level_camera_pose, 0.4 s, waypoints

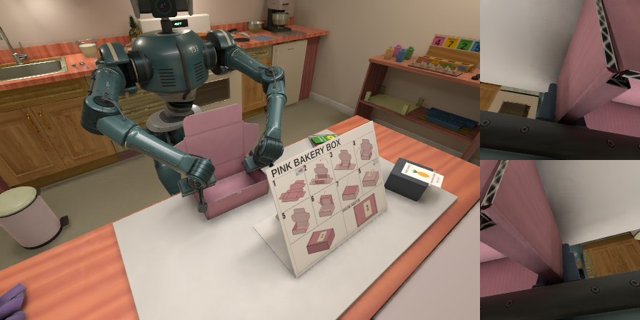R -168 578 574, -28 82 50, -87 0 -49, 9. L 34 583 683, -27 83 49, -87 1 -49, 13. Base. Camera 1426, -1 61 79, 100 1 0
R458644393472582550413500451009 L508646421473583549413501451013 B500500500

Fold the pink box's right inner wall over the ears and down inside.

R458650393473582551412501452006 L508646421473582550413501451013
